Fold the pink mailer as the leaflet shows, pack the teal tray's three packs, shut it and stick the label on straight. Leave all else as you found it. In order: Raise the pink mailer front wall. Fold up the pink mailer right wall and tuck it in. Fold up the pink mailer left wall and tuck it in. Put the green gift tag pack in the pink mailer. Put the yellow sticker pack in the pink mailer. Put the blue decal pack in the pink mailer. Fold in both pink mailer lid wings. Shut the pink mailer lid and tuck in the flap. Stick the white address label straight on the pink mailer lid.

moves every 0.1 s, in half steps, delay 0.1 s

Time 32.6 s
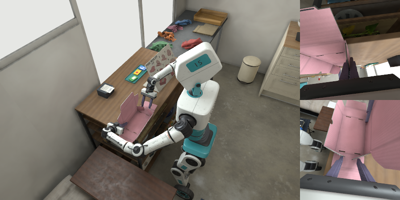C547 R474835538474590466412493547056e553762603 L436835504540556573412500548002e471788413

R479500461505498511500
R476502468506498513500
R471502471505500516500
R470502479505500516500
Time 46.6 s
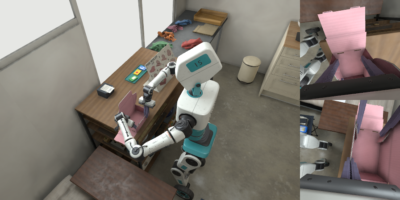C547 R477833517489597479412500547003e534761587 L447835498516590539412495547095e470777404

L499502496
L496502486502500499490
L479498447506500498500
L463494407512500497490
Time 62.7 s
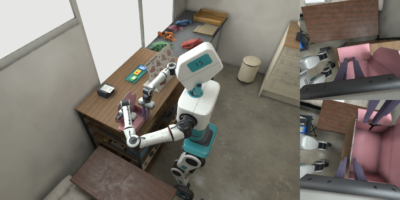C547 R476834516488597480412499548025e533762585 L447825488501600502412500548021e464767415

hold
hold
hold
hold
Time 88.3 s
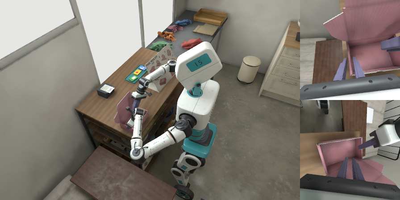C547 R456811517464588468437452439025e534757587 L444823488462590522549499587024e471773398

R583488591512530485509 L518436476485532495508
R585486590511530483500 L522452471481540493500
R585486590511532483508 L521464470481546493511
R585486590513532484500 L520472468478548493500
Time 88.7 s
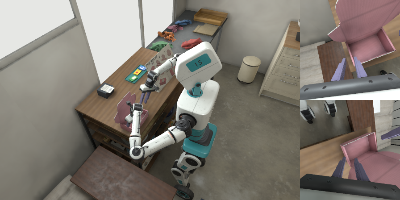C547 R476807539469594485418465454043e551749602 L449810482472594520572507569036e471765395

R585486590513530484509e563470535 L520472468478548493505e500472493
R586486592511530483500 L520470468480548494500
R588484591511532483508 L519470466480546494504
R589484588513532484500 L520472468478546493500
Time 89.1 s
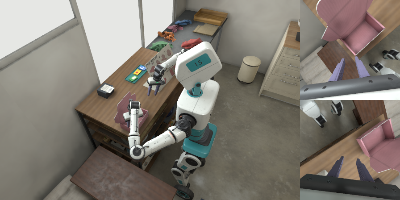C547 R493804556476597498408476470060e562745608 L453804475481597514591511541045e471760394

R581484583512528485500 L518474469480544494500
R551492553508518490500 L511484481488528496500
R519498518
L499500498
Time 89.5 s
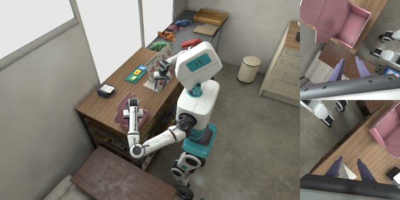C547 R507802570483598508402485485060e575743612 L456799470488599507598511514045e470757395

hold
hold
B500500503
B500500509
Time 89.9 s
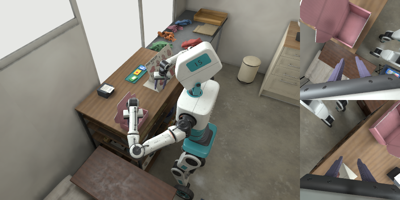C547 R506802570484598508402486485060e574743612 L456799469488599507598511515045e471757394

B500500516
B500500522
R499500498 B500500527
B500500533
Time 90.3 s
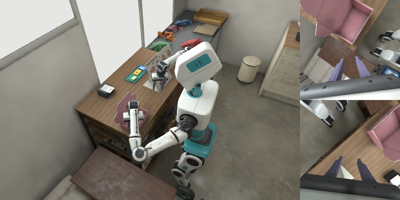C547 R500802565484598507403486478060e566743612 L457799462487599506597511521045e476757388

B500500539
B500500545
B500500550
L501500497 B500500555
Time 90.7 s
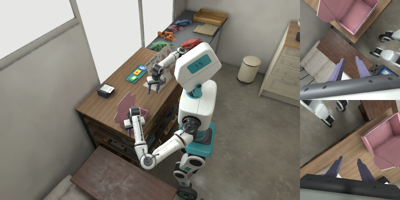C547 R491802556483598505407486468060e553743610 L459799448487599504594511533045e485757378

B500500560
R499500498 B500500564
B500500568
B500500571
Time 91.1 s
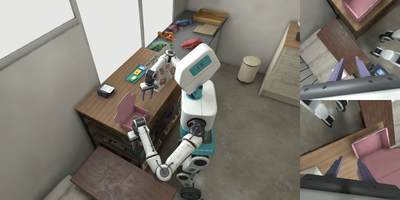C547 R478802538483598502414486450060e529743603 L467799426486599502586511550045e505757363

B500500574
B500500577
B500500579
B500500581
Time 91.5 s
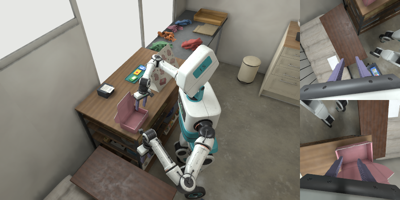C547 R466802509483598497430486430060e495743584 L485799399486599498570511571045e542757347

B500500582
B500500583
B500500583
B500500583
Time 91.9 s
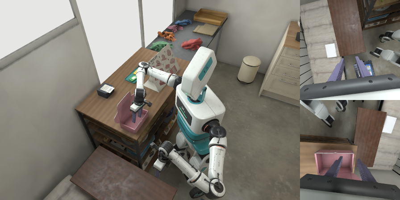C547 R461802480484598493450486414060e471743559 L508799378487599495550511586045e576757342

B500500583
B500500581
B500500579
B500500577
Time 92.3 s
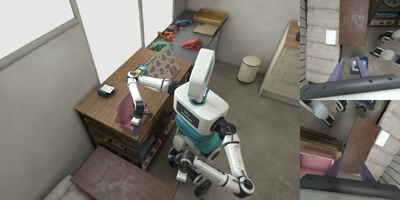C547 R464802454486598490471486405060e458743537 L532799365488599492530511595045e602757344

B500500575
B500500572
B500500569
B500500565
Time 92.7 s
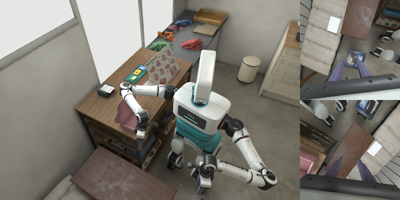C547 R474802426489598486496486401060e446743501 L563799357491599489504511599045e639757357

B500500561
B500500556
B500500551
B500500546
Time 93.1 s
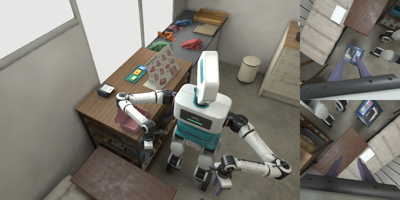C547 R484802410491598485511486402060e444743482 L582799356493599488489511599045e655757366

B500500541
R498500501 B500500535
L497500499 B500500529
B500500523
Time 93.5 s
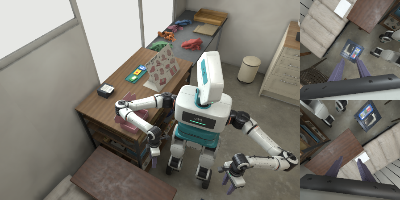C547 R493802399493598484524486404060e445743463 L598799358494599487476511596045e671757379

B500500517
R499500503 B500500510
B500500504
B495500501
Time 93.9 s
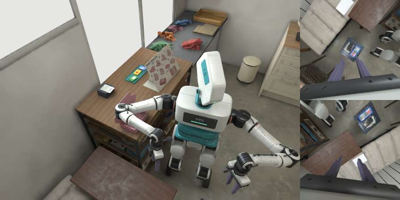C547 R496802396494598483527486405060e445743458 L602799358495599487473511596045e674757382

B485500500
B473500500
B462500500
B452500500
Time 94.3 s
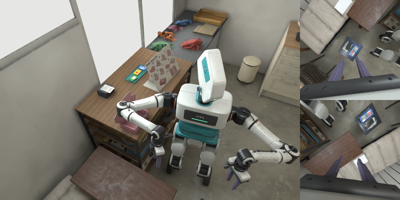C547 R498802404494598484527486405060e447743464 L605799366495599487473511596045e676757388

B445500499
B440500499
B437500500
B436500500
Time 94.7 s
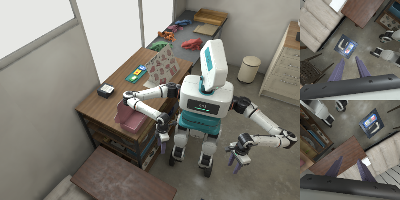C547 R507802428494598483527486405060e455743486 L613799390495599487473511596045e684757410

B438500500
B441500500
B446500500
B453500500
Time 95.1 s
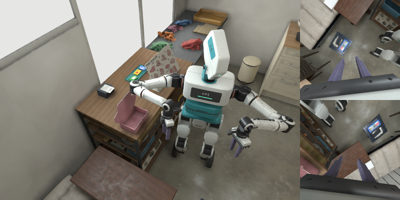C547 R516802453494598483527486405060e464743513 L622799416495599487473511596045e693757437

B463500500
B473500500
L498502497 B484500500
B495500498
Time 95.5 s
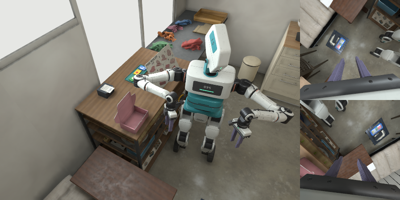C547 R521802468494598483527485405060e470743529 L627799430495599487473511596045e699757453

B501500493
B501500484
B500500473
L499498503 B499500463
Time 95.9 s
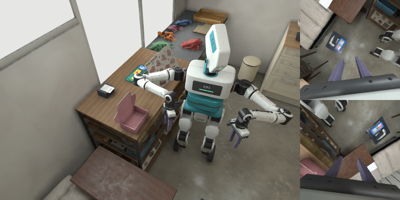C547 R518802471493598484524486404060e470743533 L623799429494599487476511596045e697757452

R498500501 B499500454
L497500499 B500500446
R498500501 B500500439
B500500433
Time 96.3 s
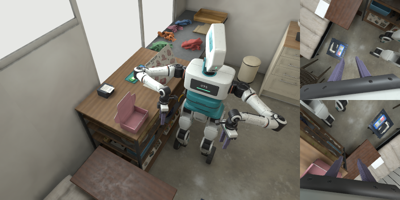C547 R507802485491598485509486401060e469743552 L604799428493599488491511599045e683757440

L500500500 B500500429
L500500500500502500500 B500500425
B500500423
B500500422
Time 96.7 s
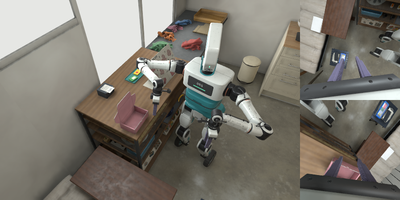C547 R495802508488598487487486402060e473743581 L577799431490599491514511598045e657757425

B500500423
L500500500 B500500425
B500500428
B500500433
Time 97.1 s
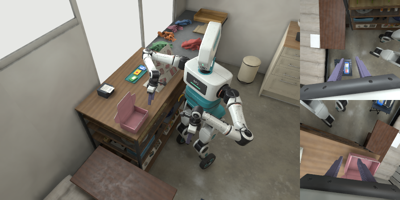C547 R488802538485598491462485409060e487743618 L546799442488599494539511591045e618757415

B500500439
B500500446
B500500454
B500500463
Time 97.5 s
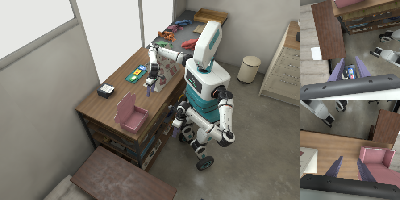C547 R487802556484598493448485416060e498743633 L530799452487599495553511584045e599757414

L502500499 B500500472
B500500482
R501500497 L502500499500498500500
hold
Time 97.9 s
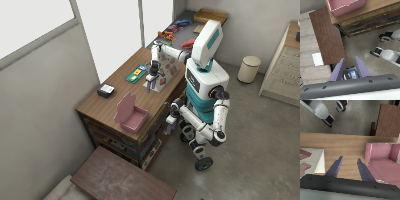C547 R488802564483598494442485420060e506743642 L523799458487599496559511580045e587757415

hold
hold
L500500500
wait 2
R459502536503524498503
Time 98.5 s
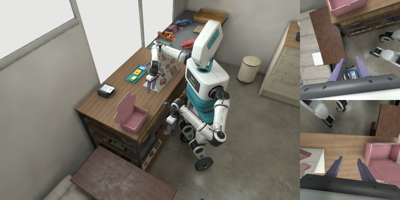C547 R488802564483598495442486420060e506743642 L524799457487599496558511581045e587757415

R421504573508550495500
R407506587510560493500
R408506586510558493505
R408504586510558493500
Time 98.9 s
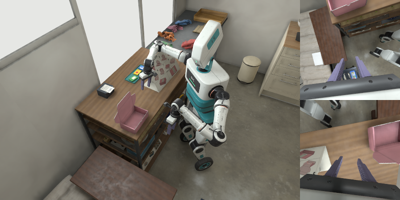C547 R472803579488599505417493444065e507745645 L524799457487599496558511581045e587757415

R409504588511560495500
R416508591509560496500e491498487
R424512595508560497500e493500490
R436518604504560499500e501504502
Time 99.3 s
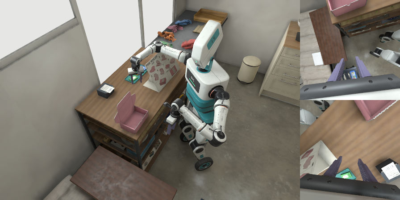C547 R455804596497599515402500480065e506745643 L524799457487599496558511581045e587757415

R450524609504558502500
R456526612502558503500
R462530613501558502500
R476538614501556502500
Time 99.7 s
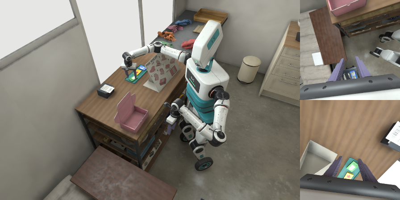C547 R442809622506599516405501531065e506748644 L524799457487599496558511581045e587757415

R493544610501552502503
R512550599501544502500
R526552581501534502500
R521536551501522502500
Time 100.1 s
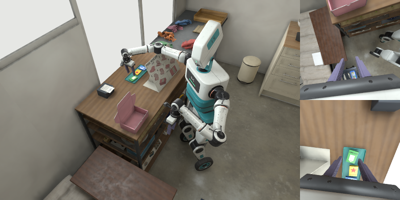C547 R442818643511599513421501561065e508751647 L524799457487599496558511581045e587757415

R509518525501510502500
R503506508
R501500502502500499500
hold
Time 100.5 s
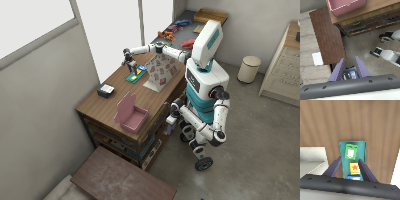C547 R445824650512599512428500569068e511753652 L524799457487599496558511581045e587757415

R500500500500500500500
hold
hold
hold
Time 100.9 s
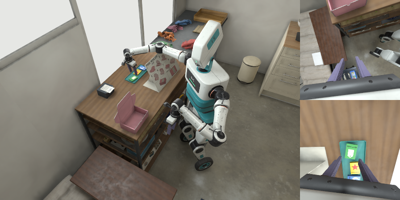C547 R445823651512598513428500569068e511753652 L524799457487599496558511581045e587757415

Re499490498 Le500498500
hold
Re501480497
Re497474495
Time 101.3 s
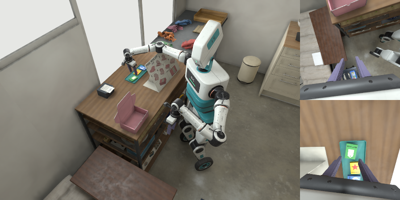C547 R445824650512598513428500569068e511750651 L524799457487599496558511581045e587757415

Re499476496
Re497482495
Re498478494
Re495478492
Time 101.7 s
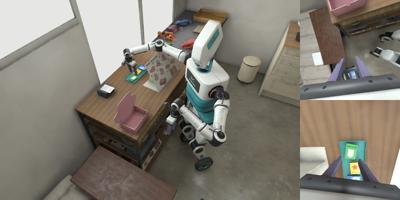C547 R445824651512598513428500569068e511745650 L524799457487599496558511581045e587757415

hold
hold
hold
R497532499500500500497
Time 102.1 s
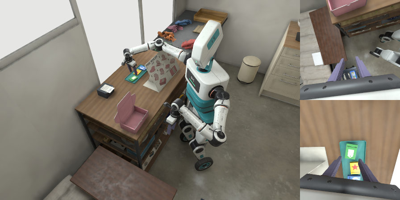C547 R445823650512598513428500569068e510744649 L524799457487599496558511581045e587757415

R497560499e491532494
R497562499e494532494
R498548501e495524496
R500536500
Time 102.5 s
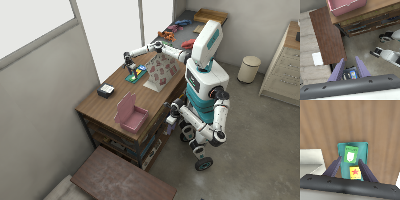C547 R444833650513598513428500569065e509749648 L523799457487599496558511581045e587757415

R500530500
R499516498
R500506500
hold
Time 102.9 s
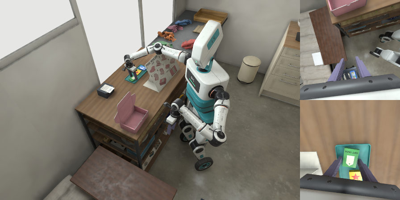C547 R444840650512598513428500569065e508752647 L524799457487599496558511581045e587757415

R500500500500502500497
hold
R500498500500500500500
hold
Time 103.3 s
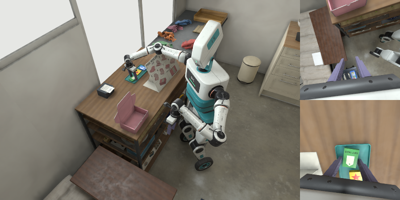C547 R444840650512598512428500570065e508752647 L524799457487599496558511581045e587757415

R500500500
R500500500500500500497
hold
R500500500500500500497
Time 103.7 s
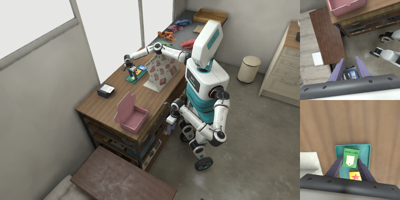C547 R444840650512598512428500569059e508752647 L524799457487599496558511581045e587757415

hold
R500500500500500500497
R500500500
hold
hold
R500500500500500500497
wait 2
R498456487500494500500
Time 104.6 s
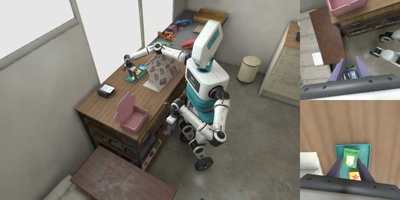C547 R444840650512598512428500569055e508752647 L524799457487599496558511581045e587757415

R495414467500486500500
R491418434500472500500
R488442408500460500500
R486456394500454500500
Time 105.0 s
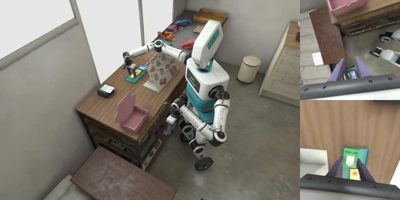C547 R443825640510599514418500557055e509746647 L524799457487599496558511581045e587757415

R489462392500452500500
R508468392500452500500e486474471
R529474395499450498500e497472485
R552482404499450498500
